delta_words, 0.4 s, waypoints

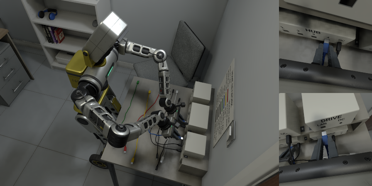R 236 1127 553, 61 77 -18, -28 0 -96, 14. L 302 1239 725, 62 77 -18, -28 0 -96, 14. Base. Camera 1285, 1 79 61, 100 -1 0

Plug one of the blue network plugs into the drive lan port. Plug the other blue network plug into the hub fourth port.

R right 0 close 14 L right 11 near 3 tipright 1 close 14 B500500500
